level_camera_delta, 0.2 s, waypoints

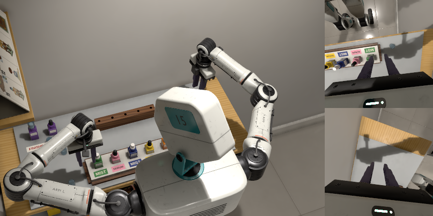R 262 1569 1285, 0 100 0, 49 0 -87, 36. L -192 1586 907, 0 100 0, -94 0 -35, 41. Base. Camera 1728, 5 80 60, 100 -7 0

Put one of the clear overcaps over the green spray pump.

R500500500500500500500 L463526476499500501500 B500500500
